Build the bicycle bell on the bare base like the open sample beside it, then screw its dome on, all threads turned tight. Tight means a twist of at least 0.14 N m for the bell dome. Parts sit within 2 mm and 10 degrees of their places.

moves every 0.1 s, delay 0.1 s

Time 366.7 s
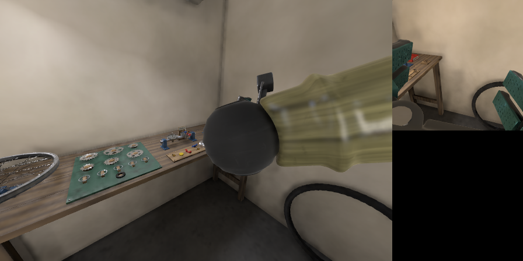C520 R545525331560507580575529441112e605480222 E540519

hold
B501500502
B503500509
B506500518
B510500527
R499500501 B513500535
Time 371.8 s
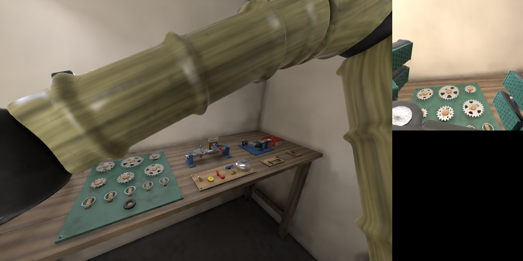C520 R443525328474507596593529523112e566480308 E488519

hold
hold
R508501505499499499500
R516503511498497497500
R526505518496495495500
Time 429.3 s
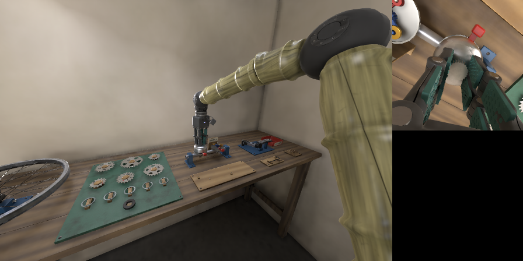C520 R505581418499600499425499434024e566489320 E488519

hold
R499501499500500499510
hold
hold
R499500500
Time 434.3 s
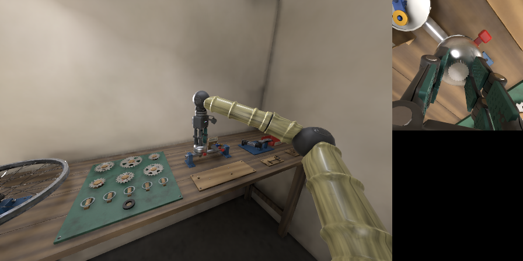C520 R505581418500600500441499419034e602555354 E488519

hold
hold
R500500500500500499482
hold
R499500500500500500500
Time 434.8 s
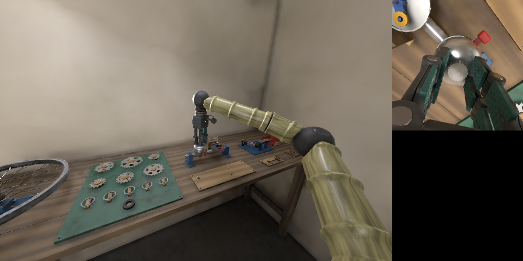C520 R505581418501600500441500419025e602554355 E488519

hold
R500500500500501500500
R500500500500517500500e501501500
R500500500500538500500
R500500500500549500500
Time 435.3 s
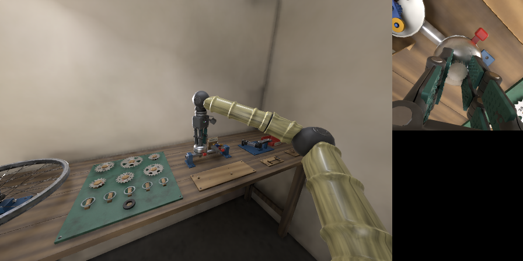C520 R505581418500600500428500431024e602555355 E488519

R499500500500551500500
R500500500500551500500e500494498
R500500500500552500500
R500500500500552500500
R500500500500551500500
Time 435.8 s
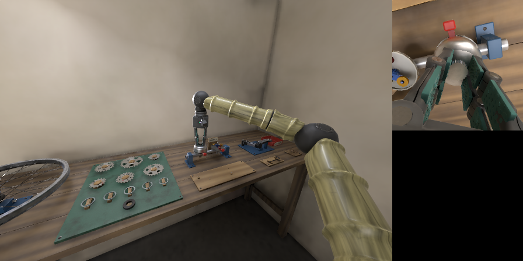C520 R505581418500600499402500520024e602551353 E488519

R500500500500551500500
R500500500500552500500e500493497
R500500500500552500500
R500500500500551500500
R500500500500551500500
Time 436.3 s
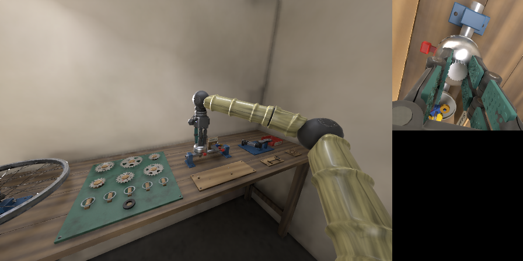C520 R505581418500600499461500592024e602546351 E488519

R500500500500552499500e500491496
R500500500500552499500
R500500500500551500500
R500500499500551500500
R500500499500551500500
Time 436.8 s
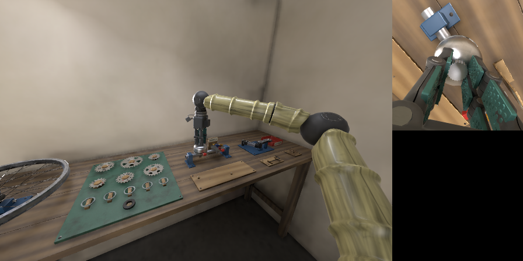C520 R505581418500600500554500584024e602540349 E488519

R500500499500551499500e498490496
R500500499500551499500
R500500499500552500500
R500500499500552500500
R500500499500551500500
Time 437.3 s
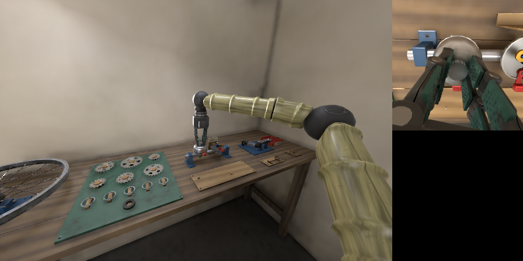C520 R505581418500600500600500503024e601534347 E488519

R500500499500552500500e496488495
R499500499499553500500
R499500499499554500500
R499500499500554500500
R499500499500554499500e494486494
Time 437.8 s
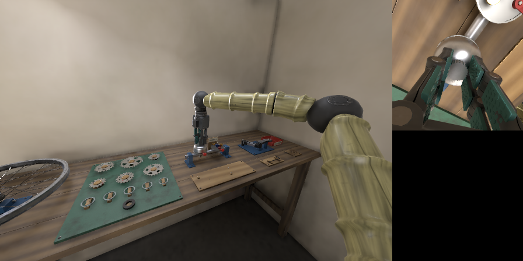C520 R505581418500600500557500418024e599527343 E488519

R499500499500554499500
R499500499500554500500
R499500500500553500500
R499500500500542500500
R498501499500528500500e486478489
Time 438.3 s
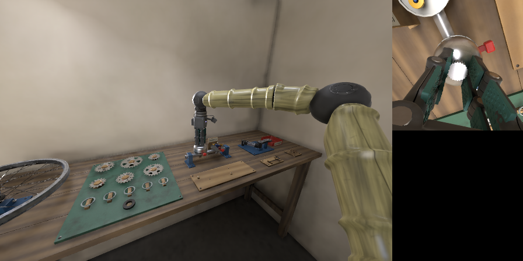C520 R505582418500600500463500407024e595518339 E488519

R497501499499519500500e469457477
R497501499499517499500e452444467
R498501499500517499500e444446465
R498501499501517499500e441455467
R499500500501514499500e451468475
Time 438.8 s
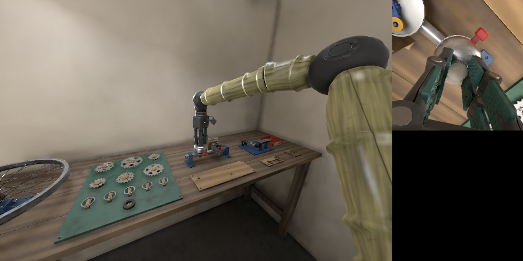C520 R505581418499600499431499427024e578497327 E488519

hold
hold
hold
R499500500500500500510
hold
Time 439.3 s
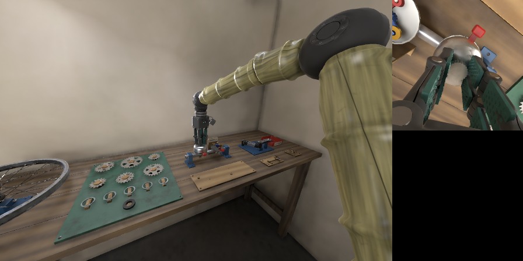C520 R505582418500600499425500434024e566489320 E488519

hold
hold
R499500499501489499500
R499500499500467500500
R500500500500451500500
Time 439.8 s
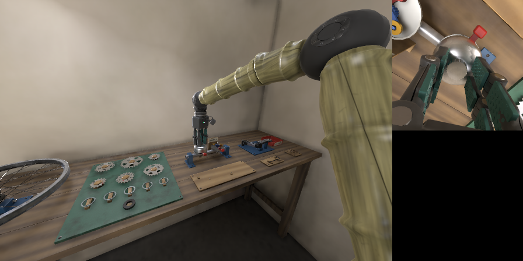C520 R505582418501600500434500425034e566489321 E488519

R502500501500445500500
R500499500500444500500
R499499499500445500500
R500500499500445500500
R500500500500445500500
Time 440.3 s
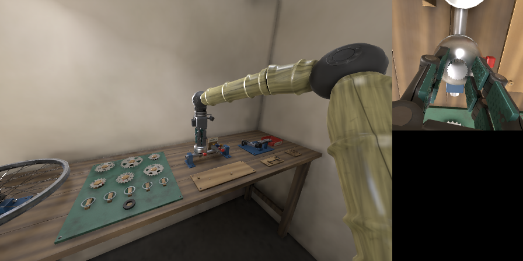C520 R505581418500600500530500405034e581499328 E488519

R499500500500445500500
R499500500500444500500
R500500500500444500500
R500501500500445500500
R500500500500445500500
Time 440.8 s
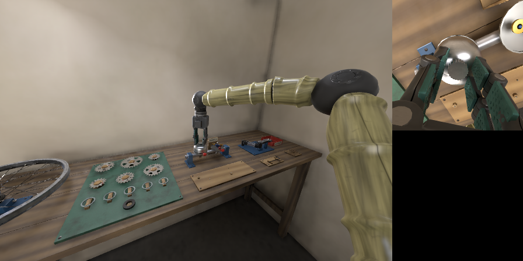C520 R505581418500600500598500478034e591511335 E488519

R499500500500445500500
R500500499500445500500
R500500499500446499500
R500500500500447499500
R499500500500447500500
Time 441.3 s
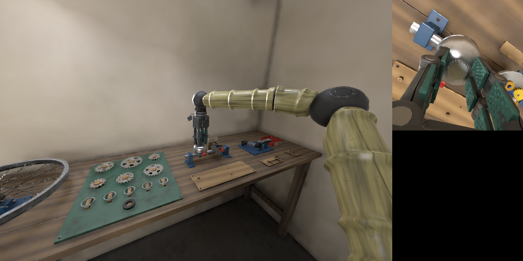C520 R505581418501600500569499572034e597521340 E488519

R499500500499447500500
R500500500500447500500
R499500500500447500500
R500500499500447500500
R499500499500448500500
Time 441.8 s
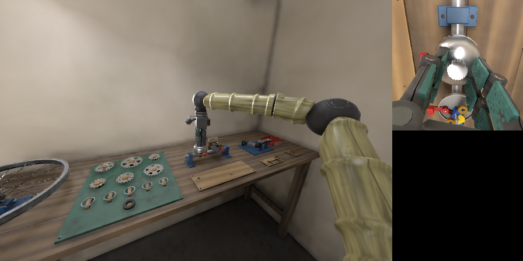C520 R505581418500600500477500597034e600529344 E488519

R500500500500448500500
R500500500500447499500
R500500500500447499500
R499500499500447500500
R500500500500447500500
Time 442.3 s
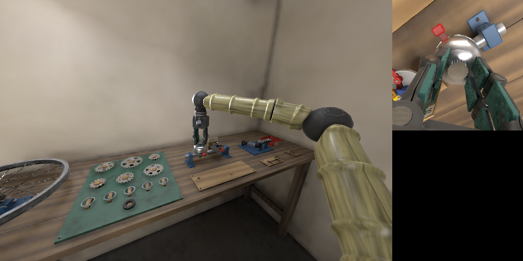C520 R505582418501600500406501534034e601536347 E488519

R500500500500447500500
R499500500500447500500
R499499500500448500500
R500500499500461499500
R500500499500482500500
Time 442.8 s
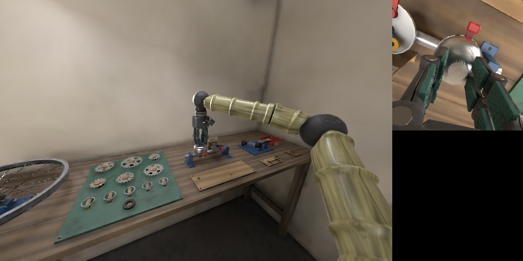C520 R505582418500600500419500442034e602542350 E488519

R499500499500496500500
hold
hold
hold
R500499500500500500482
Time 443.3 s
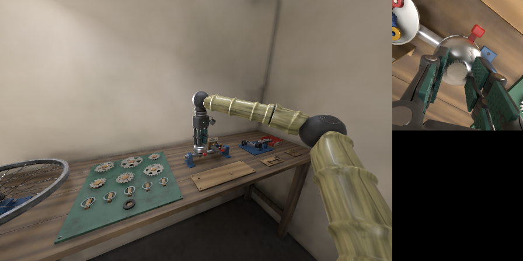C520 R505582418500600500424500435034e602543350 E488519

hold
hold
hold
R500500500500505500500
R499500500500524500500
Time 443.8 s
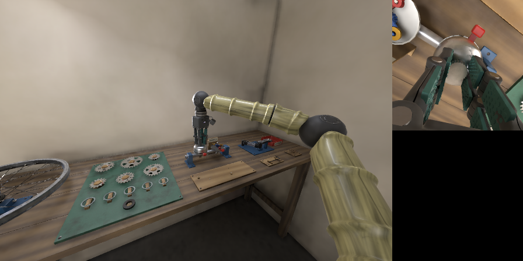C520 R505582418500600500424500436024e602543350 E488519

R499500500500543500500
R500500500500552500500
R500500500500553500500
R500500500500553500500
R500500500500553500500
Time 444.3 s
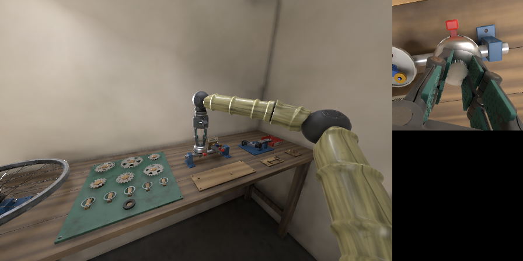C520 R505582418500600500401500513024e602538348 E488519

R500500500500553500500e498491496
R500500500500553500500
R500500500500553500500
R500500500500553500500
R500500500500553500500
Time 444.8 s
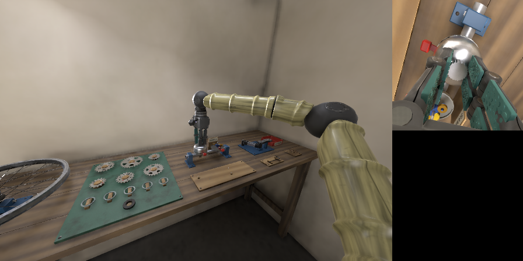C520 R505581418500600500457500590024e600532346 E488519

R500500500500552500500
R500500500500552500500
R500500500500553499500
R500500499500553499500
R500500499500553500500
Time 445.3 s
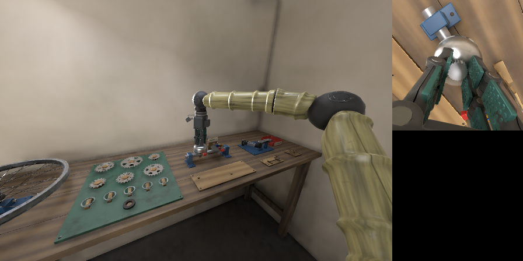C520 R505581418500600500552500585024e598524342 E488519

R500500499500553500500
R500500499500554500500
R499500499500555500500
R499500499500556500500
R499500499499556500500
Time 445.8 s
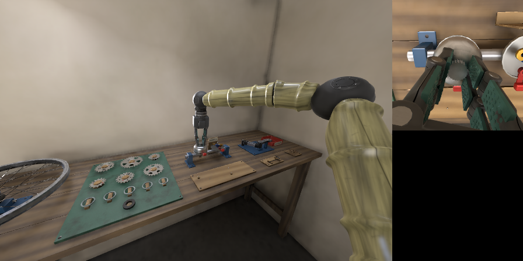C520 R505581418500600500600500500024e593514337 E488519

R499500499499555500500
R499500499500555499500
R499500499500555499500
R499500499500555499500
R499501499500555500500
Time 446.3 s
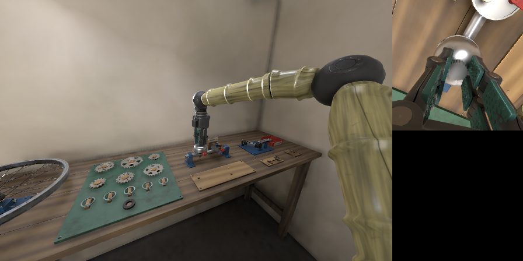C520 R505582418500600500550500414024e586504331 E488519

R499501499500556500500
R499501499499556500500
R498501500499555499500
R498501500499555499500
R499501500500547499500e469482485
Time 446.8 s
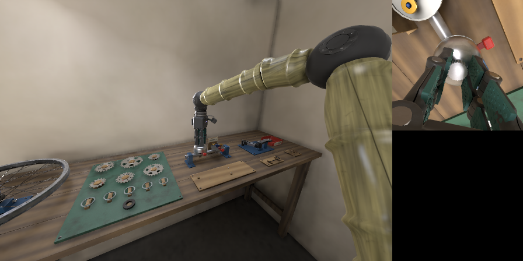C520 R505582418500600500450500413024e573493324 E488519

R499500500500526500500
hold
hold
R499500500500499500510
hold
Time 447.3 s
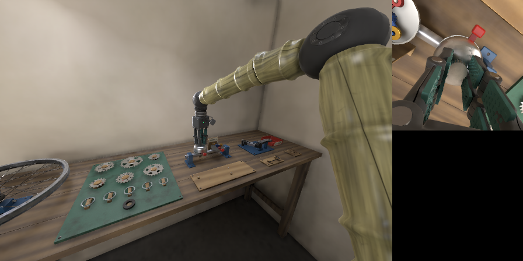C520 R505582418500600500424500435024e565489320 E488519

hold
hold
R500500500500498500500
R499500500500481499500
R499500499500460500500
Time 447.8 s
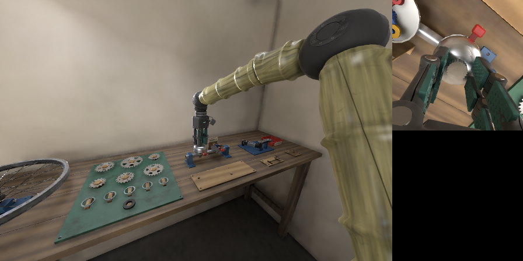C520 R505582418500600500428500431034e566489321 E488519

R500500499500448500500
R501500500500445500500
R500500500500444500500
R499500500500444500500
R500500500500445500500
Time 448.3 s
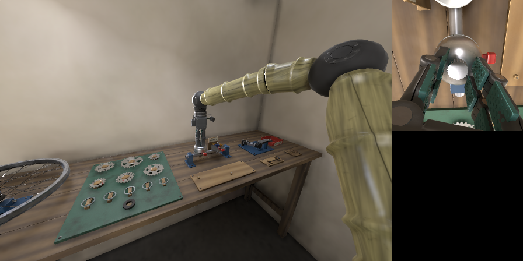C520 R505582418501600500518500402034e579498327 E488519

R500500500500445500500
R500499500500444500500
R500500499500444500500
R500500499499445500500
R499500500499445500500
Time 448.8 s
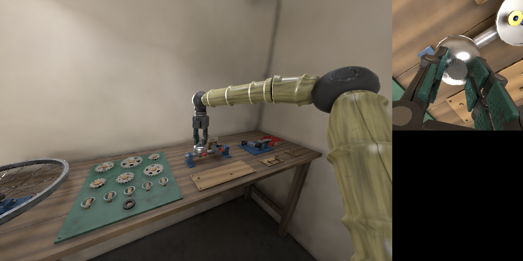C520 R505582418501600500594500466034e590509334 E488519

R499500500500445500500
R500500500500445500500
R500500500500445500500
R500501500500446500500
R500500500500447500500
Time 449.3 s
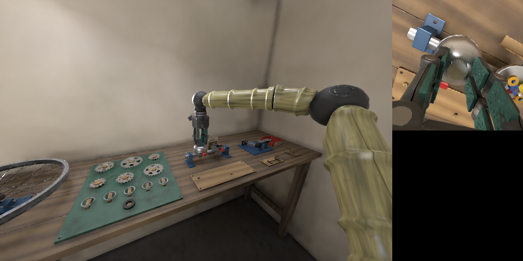C520 R505582418500600500577500564034e596520340 E488519

R500500499500448500500
R499500499500448500500
R499500500500447500500
R500500500500447500500
R500500500500447499500
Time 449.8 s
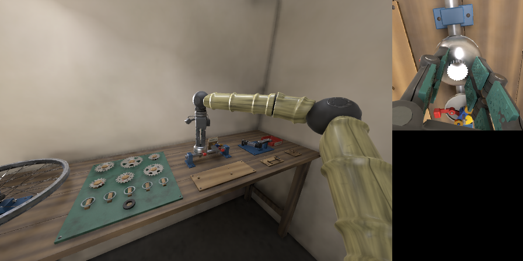C520 R505582418500600500489500599034e600528344 E488519

R499500500500447499500
R499499499500447500500
R500500499500447500500
R500500500500447500500
R499501500500448499500
